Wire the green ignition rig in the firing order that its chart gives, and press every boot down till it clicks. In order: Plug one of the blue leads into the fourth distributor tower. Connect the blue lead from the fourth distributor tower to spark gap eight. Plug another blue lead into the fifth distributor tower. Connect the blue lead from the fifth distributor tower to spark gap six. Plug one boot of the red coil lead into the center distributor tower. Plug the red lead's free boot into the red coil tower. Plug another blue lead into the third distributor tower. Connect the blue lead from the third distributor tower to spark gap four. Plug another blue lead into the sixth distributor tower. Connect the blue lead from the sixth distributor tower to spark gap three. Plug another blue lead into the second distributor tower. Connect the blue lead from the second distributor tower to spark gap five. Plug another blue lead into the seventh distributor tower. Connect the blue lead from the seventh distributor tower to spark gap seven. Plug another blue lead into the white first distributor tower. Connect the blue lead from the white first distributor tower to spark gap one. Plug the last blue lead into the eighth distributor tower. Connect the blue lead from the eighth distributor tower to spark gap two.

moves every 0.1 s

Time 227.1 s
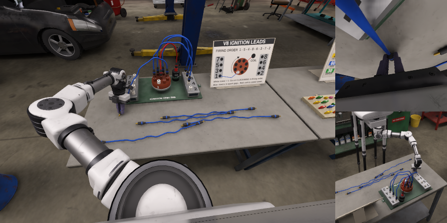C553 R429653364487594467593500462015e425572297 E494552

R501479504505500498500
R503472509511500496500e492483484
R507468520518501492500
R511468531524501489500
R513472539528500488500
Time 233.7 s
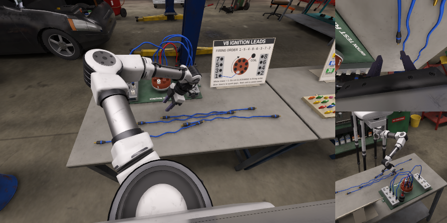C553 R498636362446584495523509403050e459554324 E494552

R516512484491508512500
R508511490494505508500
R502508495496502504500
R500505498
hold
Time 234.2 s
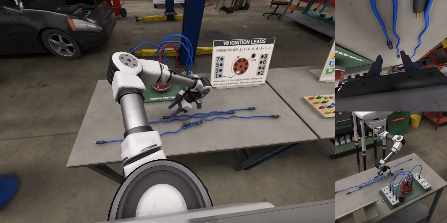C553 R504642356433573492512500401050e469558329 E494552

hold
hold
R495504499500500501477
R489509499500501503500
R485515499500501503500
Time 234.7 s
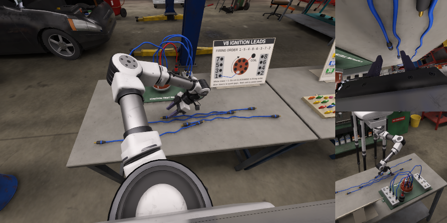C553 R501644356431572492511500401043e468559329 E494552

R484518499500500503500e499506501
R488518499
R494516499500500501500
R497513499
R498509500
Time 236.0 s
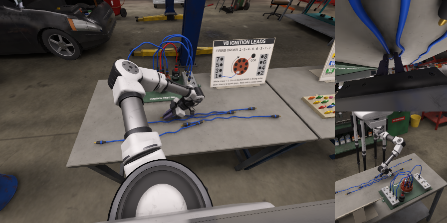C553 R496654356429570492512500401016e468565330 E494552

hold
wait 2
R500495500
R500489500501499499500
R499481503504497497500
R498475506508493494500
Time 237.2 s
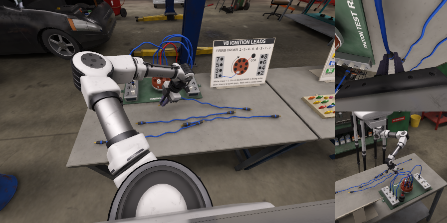C553 R493636369454589502547526415015e452553319 E494552

R491484533521482484500e475495480
R491485533521482483500e476498480
R491485532520482483500
R492484530520482484500
R492482529521482484500
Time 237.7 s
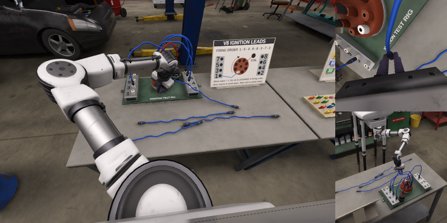C553 R488627386478594526579533449015e439552309 E494552

R491480529521482484500
R491478530521482483500e482506483
R491478531521482483500e485505485
R490478532521482484500e487508488
R490483532520483484500e489515492
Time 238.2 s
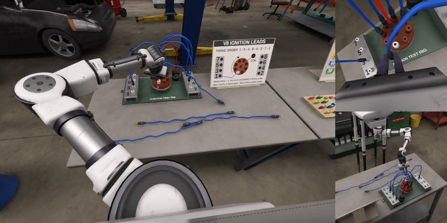C553 R483617401491584553597519486015e431556301 E494552

R492490532520484485500e491520496
R493499528516486487500e495522501
R496506524512490490500e499521505
R498510517507494495500
R499509510
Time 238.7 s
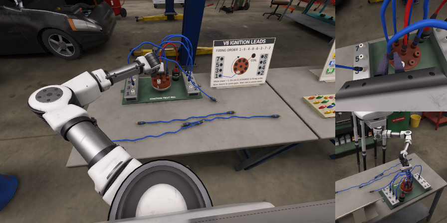C553 R480617415493570571599499510015e429566302 E494552

R499504505
hold
hold
hold
hold
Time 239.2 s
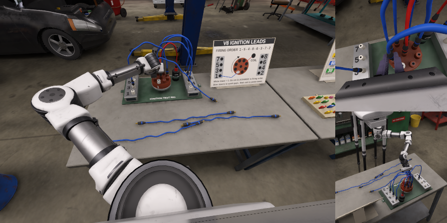C553 R480618416493570571599500510015e429567303 E494552

hold
R500499499
hold
hold
hold
hold
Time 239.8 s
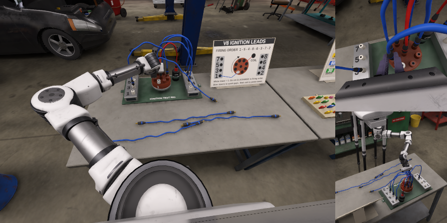C553 R480617416493570571599500510015e429567302 E494552

R500504500501500499500
R500508500502499498500
R500510500
R500509500
R500510500
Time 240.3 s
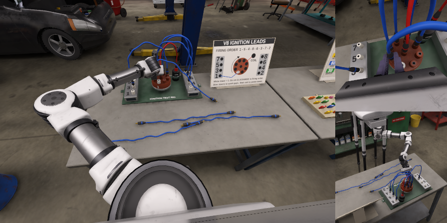C553 R480621416494569572599498511015e428570302 E494552

R500510500
R501511500e501504502
R501513500e502503503
R501513500
R501515500
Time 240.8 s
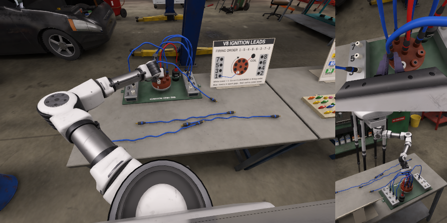C553 R480624416493567574599498511015e428572303 E494552

hold
hold
R501507500
R501504501
R501501501
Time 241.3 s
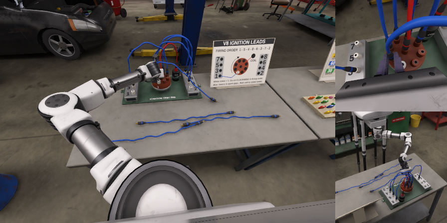C553 R480625416493568573599498511015e428573303 E494552

R501498500
hold
hold
hold
hold
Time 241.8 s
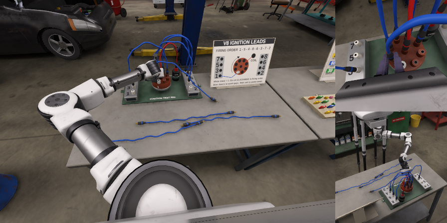C553 R480625416493569572599498511015e429572303 E494552

hold
hold
hold
R500499500500500500500
hold
hold
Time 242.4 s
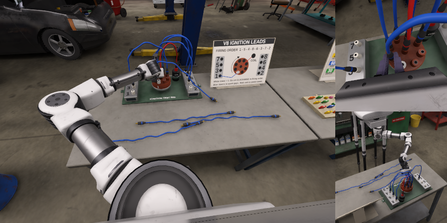C553 R480625416493569572599499511015e429572303 E494552

hold
R500500500500500500500
hold
hold
hold
R500500500500500500510
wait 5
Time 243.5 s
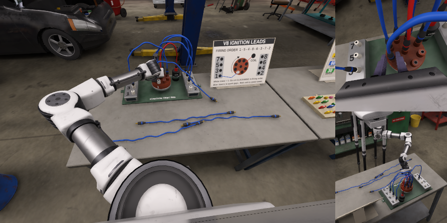C553 R480625416493569572599499511025e429572303 E494552

hold
R500498498
R501493494501500500500
R504488489500499499500
R507486484497497497500
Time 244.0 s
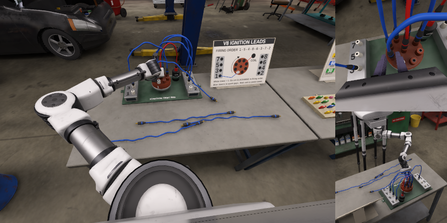C553 R481623413493569572599498512025e428571302 E494552

R517487480493494494500e503486501
R529492479490491492505
R542499482487488490500
R551506485484486489500e528498531
R558512487483485488500e535504536
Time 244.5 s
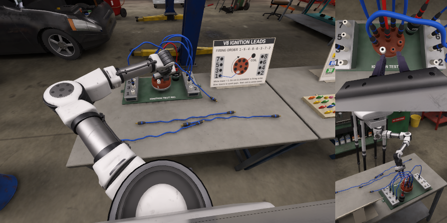C553 R498620403493583555594487531030e435567309 E494552

R562514488482484487500e540510537
R563516490481483486500e543513535
R563516492481483485500e545514532
R562515492481483485500
R561513492481482485520
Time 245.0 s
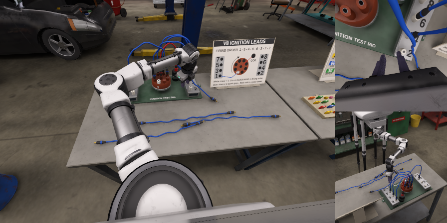C553 R528627398503596527577481561030e458574327 E494552

R561511493481482485500e544520520
R561508493482483486500e545516517
R559507492483485487500e541517512
R555508491485486487500e537517510
R547512493487488489500e529515505
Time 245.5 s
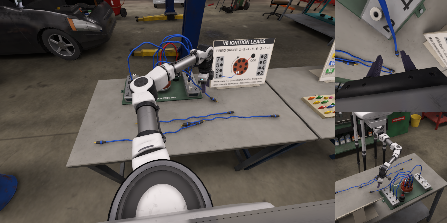C553 R560633394524597497550490586050e481584335 E494552

R536514495489490491500e523515503
R524515496492492493500
R513512498495495496500
R505507499498498498500
hold
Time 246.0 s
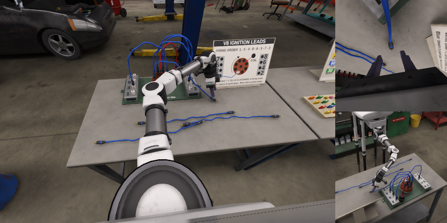C553 R575639391537592486535500594050e489590336 E494552

hold
R500501500500500500479
R503506500500502499500
R507513499500504499500
R510520498500505499500
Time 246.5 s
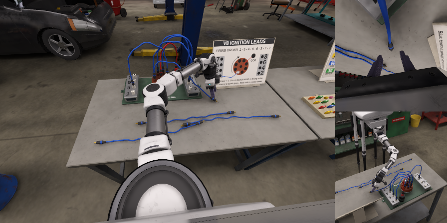C553 R576641391538591485537499593048e490592336 E494552

R510524497499505500500
R506523498499504500500
R502519500
R499514501
R499510500
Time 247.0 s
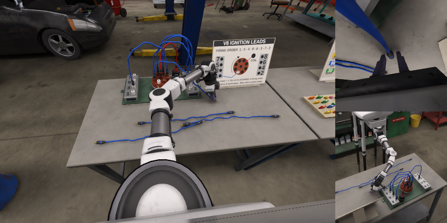C553 R579652390537591482543500590029e495597335 E494552

R500505500
hold
hold
R500500500500500500471
hold
hold
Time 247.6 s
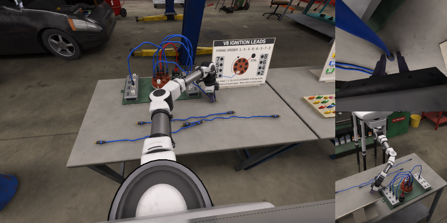C553 R579654390537591482543500590029e495598335 E494552

hold
hold
hold
hold
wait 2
R500495500
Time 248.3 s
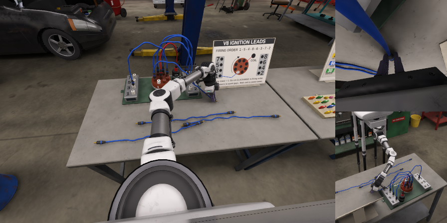C553 R579654390537591482543500590015e495598335 E494552

R499489500501500500500
R495481500503503500500e491487502
R489475500505506501500
R476474500508510502500
R463477499511513502500
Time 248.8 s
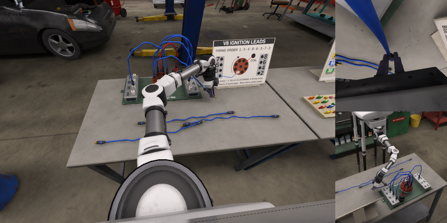C553 R574644390535593486551494586015e488592335 E494552

R449481500512515502500e452488492
R441483500513516502500
R436485499513516503500
R435486499514516503500e447494479
R434486500514516503500e448492475
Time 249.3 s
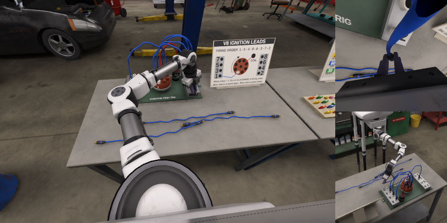C553 R539635390528596503575476561015e460588328 E494552

R433486501514516503500e451494472
R433487502514517503500e454496469
R434487502514517503500e457496466
R435486503514516503500e461499465
R435486503514516503500e464501463
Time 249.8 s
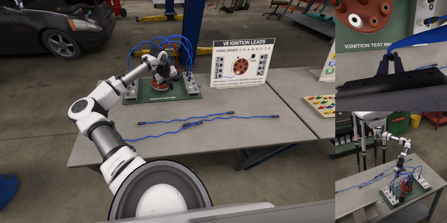C553 R504627392527594520591468528015e435586311 E494552

R434487504514517503500e468503463
R434486506515517503500e473504465
R434487507515518503500e477507466
R435488509516518503500e482509470
R436488511517519504500e487510476
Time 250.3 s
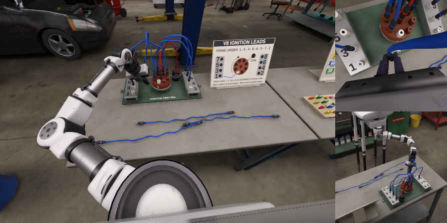C553 R468620395532588536595471487015e421589292 E494552

R437488514517520504500e491510480
R439490518518521504500e496509489
R443493523519522504500
R454499530519521504500
R469505536518520504500
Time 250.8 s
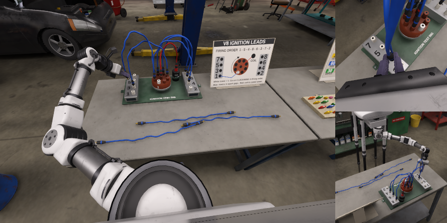C553 R440617408544576548582488445015e421594290 E494552

R488512538515516504500
R504517535511511503500
R513519529507507502500
R516518523504504501500
R513514515e510501512
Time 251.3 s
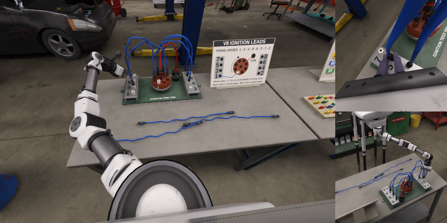C553 R442625422550570551572499431015e432597304 E494552

R508510508
R504504503
hold
hold
R500500500
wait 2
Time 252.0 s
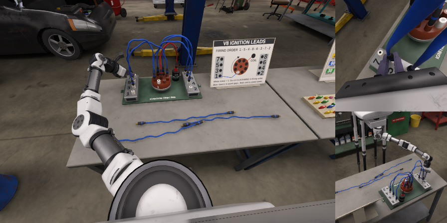C553 R444628424550570552572500431015e433598306 E494552

R501503500500500501500
R503506500
R503508500
R501508500
R500509500
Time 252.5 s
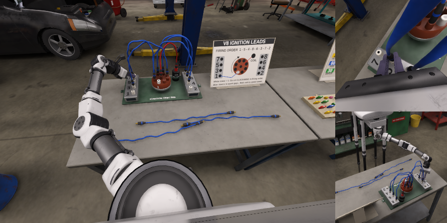C553 R445631424549570552572500431015e433599305 E494552

R500510500
R500511500
R501515501
R501514501500500500500
R501515501
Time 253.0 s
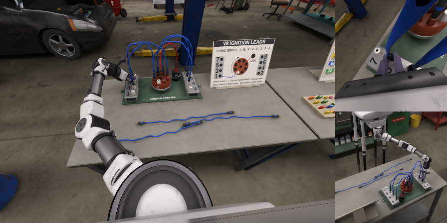C553 R444634425550569553572501431015e434602306 E494552

R501515502
hold
R501509501
R501505501
R501502501
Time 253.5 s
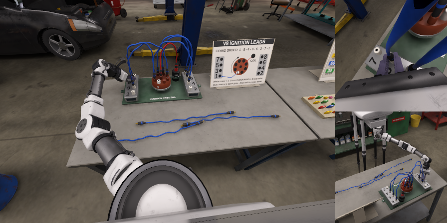C553 R444635424550569553572501431015e434602305 E494552

R501500501
R501499501
hold
hold
R501499501500500500510
hold
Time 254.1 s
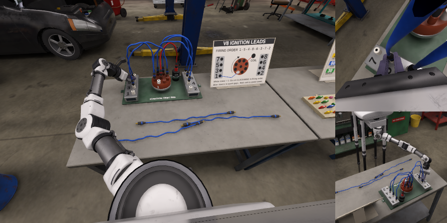C553 R444634424549570551572500431015e434601305 E494552

hold
hold
hold
hold
R498499499
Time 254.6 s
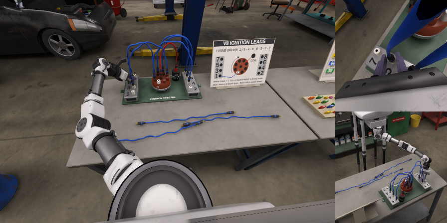C553 R445634424549570552572500431025e434601305 E494552

R496495497
R493490493
R487484488499499499500e489492490
R482478484496496498500e486487488
R478474480492492497500e485483487
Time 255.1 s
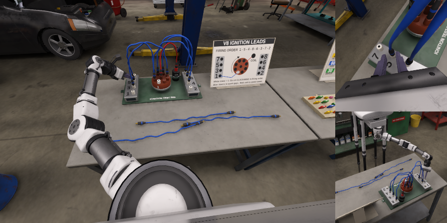C553 R439627420549571551574498433025e430598302 E494552

R483474476489489494505
R495478473485485492500
R511485472481482491500
R528493472479480490500
R543501473479480489500e491499485
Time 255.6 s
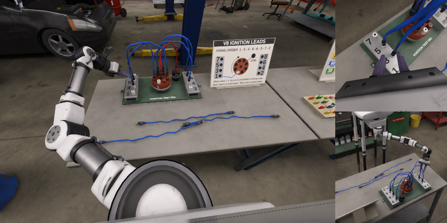C553 R440617406545578544588471462030e422593292 E494552

R554507474479480489500e494500490
R560510476479480489500e497500495
R563512477479480490500e500501499
R565512478480481490500e503502505
R567513479481482490500e505503508
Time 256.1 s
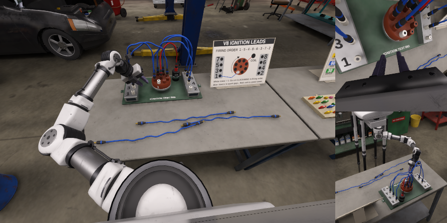C553 R471622393545584530586450511030e421593290 E494552

R567514480482483490500e508504513
R567513481482483491500e510505515
R567513482483483491500e512507517
R566513482483484491500e514507519
R566514483483484491500e516506521
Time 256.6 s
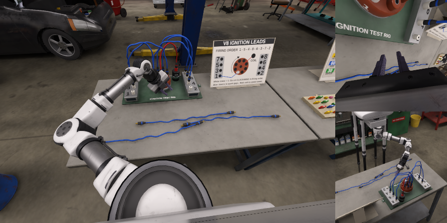C553 R507630382551584519567448553030e426596298 E494552

R566512484484484492500
R566512484484484492500
R566511483484484492500e523509523
R566511484484484492520e526508524
R566509484484485492500e528509524
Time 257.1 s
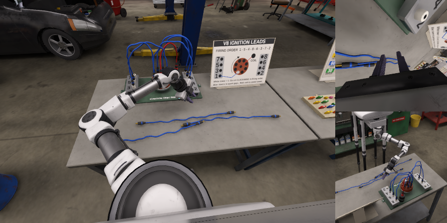C553 R539636374558581511542459581030e438600310 E494552

R566509485484484492500e531512523
R565507486484484491500e533511522
R562505487484484491500e532510519
R556503489485484492500
R550502490486485493500
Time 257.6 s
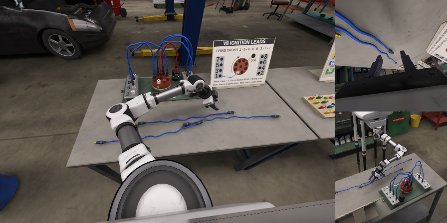C553 R576640366567574506508484598050e456606322 E494552

R541503493488487494500
R531505496490490495500e520508507
R520505498494493496500
R510505499497496498500
hold
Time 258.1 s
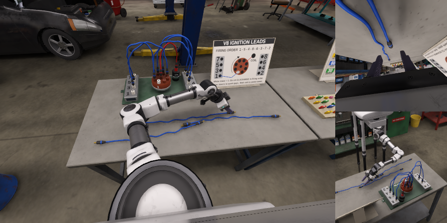C553 R591642363572569507491499600050e466610325 E494552

R500501501
hold
hold
R506504501499500501478
R512509501
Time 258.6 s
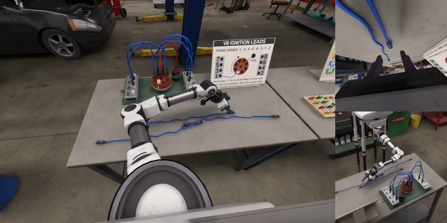C553 R592643364571570507491500600050e467610325 E494552

R518515501500499502500
R519519502500498503500
R515519502e516501505
R508517501
R503513501
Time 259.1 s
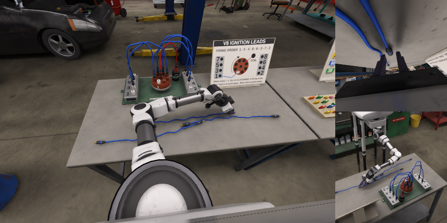C553 R600652364569572507489500599028e475612327 E494552

R502510500
hold
hold
hold
R500500500500500500472
hold
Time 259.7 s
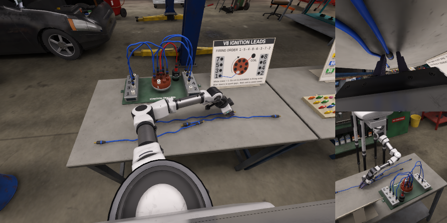C553 R600655364569572507489500599028e475613327 E494552

hold
hold
hold
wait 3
R500495500
R499489501500501501500
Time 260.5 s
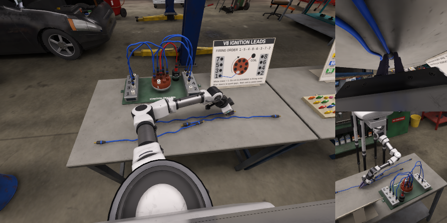C553 R600654364569572507489500599015e475613327 E494552

R496481502502503503500
R490476504505505506500
R479474509508509511500e494467509
R467475514511513515500e490460508
R456478520513515517500e487461505
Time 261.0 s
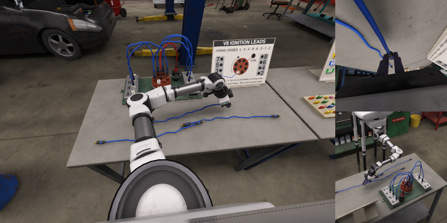C553 R592642368559581508503488599015e473600331 E494552

R449481524514517518500e483463501
R445484527515517519500e483465499
R445486528516518520500e486467498
R446487528516518521500e487467497
R448487527516518521500e487468495
